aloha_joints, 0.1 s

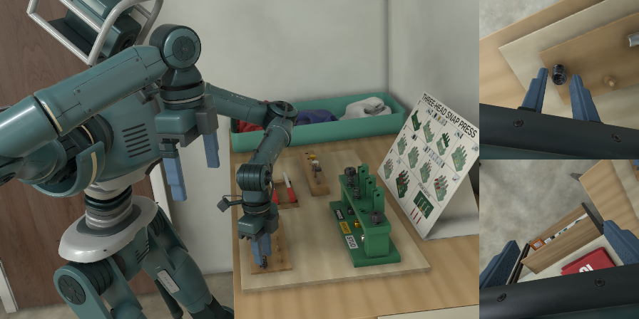R joints 129 57 -100 108 -62 105 -127, 383 -260 410, 0 0 -100, 0 100 0, 110. L joints 66 23 -93 108 65 -85 77, 349 35 55, 0 0 -100, 18 98 0, 30. Torso joints 422. Base. Camera 763 -889 735, -40 83 -39, 92 38 -12
[1.150, 0.400, -1.628, 1.893, 1.134, -1.491, 1.336, 0.27, 2.254, 0.996, -1.747, 1.886, -1.089, 1.834, -2.220, 1.00, 0.422, 0.000, 0.000, 0.000]

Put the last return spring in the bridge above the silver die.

[1.142, 0.399, -1.634, 1.886, 1.123, -1.483, 1.334, 0.27, 2.254, 0.996, -1.747, 1.886, -1.089, 1.834, -2.220, 1.00, 0.422, 0.000, 0.000, 0.000]
